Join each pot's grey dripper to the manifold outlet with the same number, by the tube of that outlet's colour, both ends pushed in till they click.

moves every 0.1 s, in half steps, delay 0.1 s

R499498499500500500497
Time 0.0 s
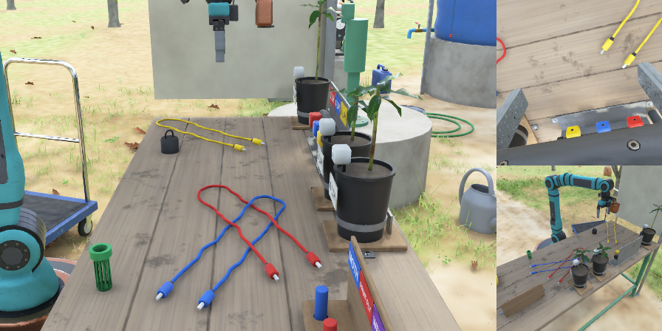C520 R480555594500600500499500600110

R503506481501502499500
R511516451500504497483
R525532412501510493500
R534546380501520487483
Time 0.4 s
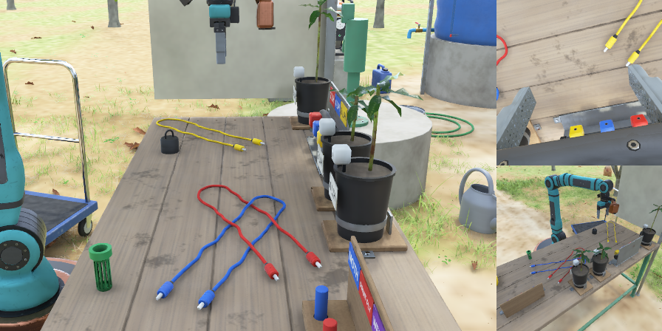C520 R481556590501600500500500600093

R543554359500532479500
R546560349500544470483
R549560343498554463500
R549562340495560458488
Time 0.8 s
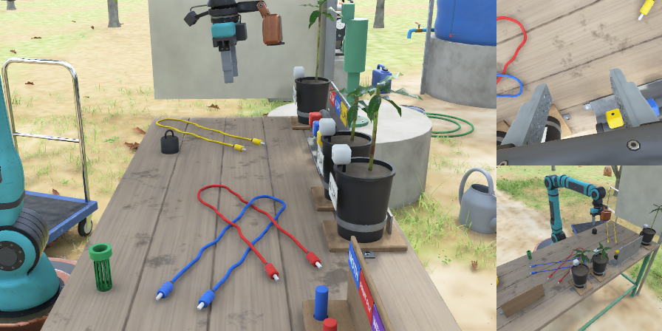C520 R488565569511599500517498599059

R548560337490564457500
R548562337486566458500
R548560337482568457500
R547560336478568459500
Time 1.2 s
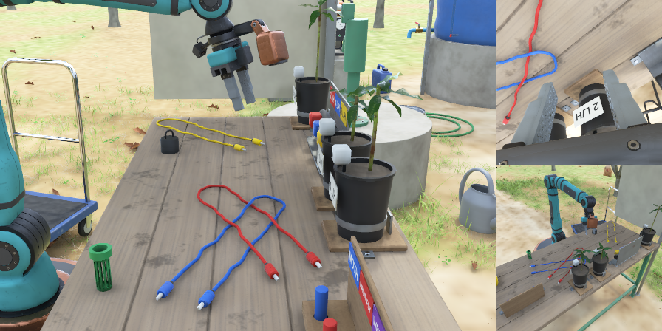C520 R496575544531594488548495587047

R545558334475568462500
R544556333472568465497
R542554332471568466497
R541554333467566468500
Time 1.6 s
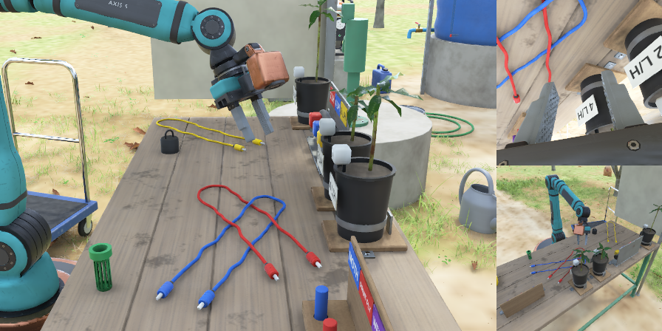C520 R503584518540584464576492565044

R541550333467560474500
R541552336470552479500
R543552337476540484500
R543556340482528490500
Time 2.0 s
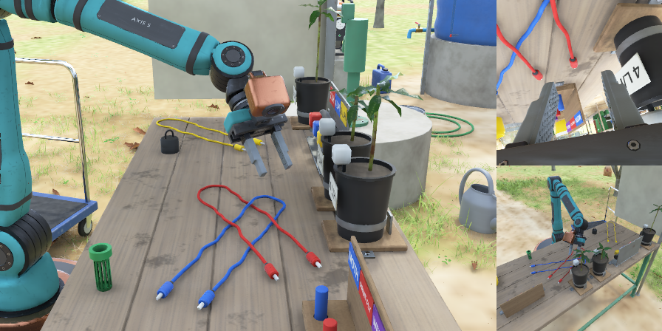C520 R510593493535572440591489539044

R542560356
R540562380494508498500
R529550416
R517530451
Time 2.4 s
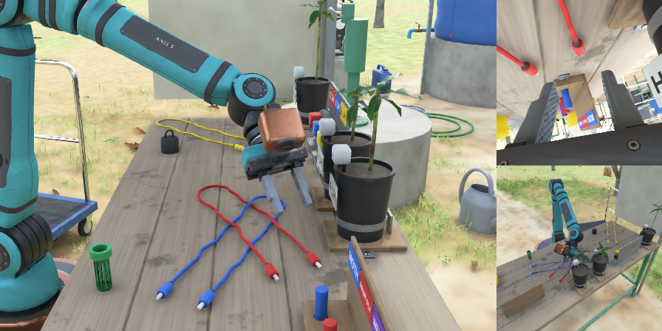C520 R516602471531567433594488531044

R507512480
hold
hold
hold
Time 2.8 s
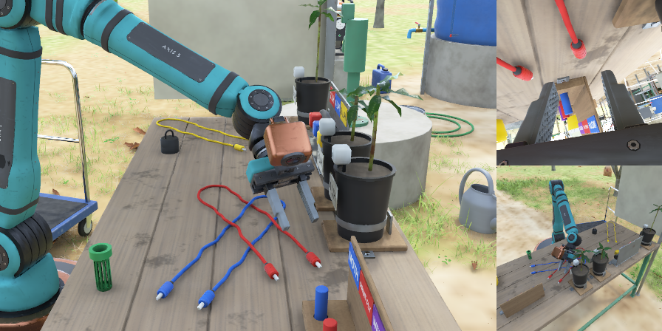C520 R518605466531567432594488531044

hold
hold
R497496503
R496494504
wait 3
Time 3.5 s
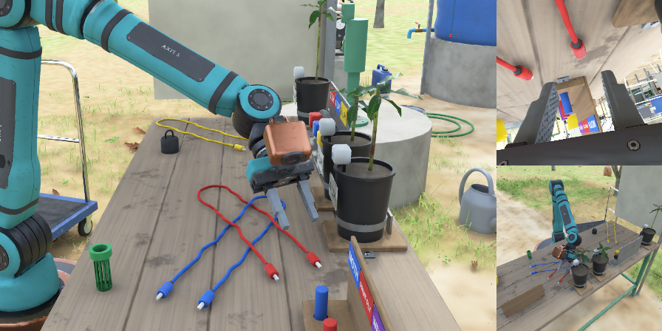C520 R518605467531567432594488531044

R500500500500500500482
R505512494
R512526484499498499500
R518544473499496499500
